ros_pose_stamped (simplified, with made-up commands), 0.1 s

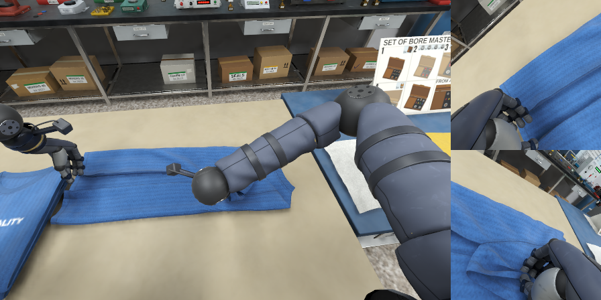R 433 -45 24, 3 -1 -100, 87 -49 3, 0, tips 16 48 117, 20 61 123, 4 61 122, -13 65 121, -28 66 110. L 496 379 75, -37 -1 -93, -93 -1 37, 24, tips 15 -27 125, 21 -66 126, 4 -66 125, -12 -67 122, -28 -69 109. Base. Head -7 49. Camera 128 -9 545, 66 -8 -75, -12 -99 0
right_pose: {position: {x: 0.4326, y: -0.0450, z: 0.0240}, orientation: {x: 0.862, y: 0.507, z: 0.009, w: 0.012}}
right_gripper: {position: 0.0000}
right_thumb: {thumb_x: 0.0165, thumb_y: 0.0484, thumb_z: 0.1168}
right_index: {index_x: 0.0202, index_y: 0.0608, index_z: 0.1232}
right_middle: {middle_x: 0.0038, middle_y: 0.0613, middle_z: 0.1223}
right_ring: {ring_x: -0.0125, ring_y: 0.0645, ring_z: 0.1214}
right_little: {little_x: -0.0281, little_y: 0.0664, little_z: 0.1096}
left_pose: {position: {x: 0.4964, y: 0.3793, z: 0.0745}, orientation: {x: 0.699, y: -0.689, z: -0.133, w: 0.136}}
left_gripper: {position: 0.0243}
left_thumb: {thumb_x: 0.0147, thumb_y: -0.0270, thumb_z: 0.1246}
left_index: {index_x: 0.0208, index_y: -0.0661, index_z: 0.1256}
left_middle: {middle_x: 0.0039, middle_y: -0.0665, middle_z: 0.1254}
left_ring: {ring_x: -0.0123, ring_y: -0.0666, ring_z: 0.1218}
left_little: {little_x: -0.0275, little_y: -0.0688, little_z: 0.1091}
base: {forward: 0.0000, left: 0.0000, turn_left: 0.000}
head: {pan: -0.121, tilt: 0.850}

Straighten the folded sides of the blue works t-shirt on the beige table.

right_pose: {position: {x: 0.4343, y: -0.0461, z: 0.0239}, orientation: {x: 0.862, y: 0.507, z: 0.009, w: 0.012}}
right_thumb: {thumb_x: 0.0187, thumb_y: 0.0625, thumb_z: 0.1095}
right_index: {index_x: 0.0200, index_y: 0.0449, index_z: 0.1182}
right_middle: {middle_x: 0.0044, middle_y: 0.0555, middle_z: 0.1214}
right_ring: {ring_x: -0.0125, ring_y: 0.0601, ring_z: 0.1214}
right_little: {little_x: -0.0275, little_y: 0.0624, little_z: 0.1096}
left_pose: {position: {x: 0.4965, y: 0.3794, z: 0.0743}, orientation: {x: 0.699, y: -0.689, z: -0.133, w: 0.136}}
left_gripper: {position: 0.0245}
left_thumb: {thumb_x: 0.0146, thumb_y: -0.0277, thumb_z: 0.1249}
left_middle: {middle_x: 0.0039, middle_y: -0.0665, middle_z: 0.1253}
left_ring: {ring_x: -0.0122, ring_y: -0.0666, ring_z: 0.1218}
left_little: {little_x: -0.0273, little_y: -0.0692, little_z: 0.1090}
head: {pan: -0.119, tilt: 0.850}
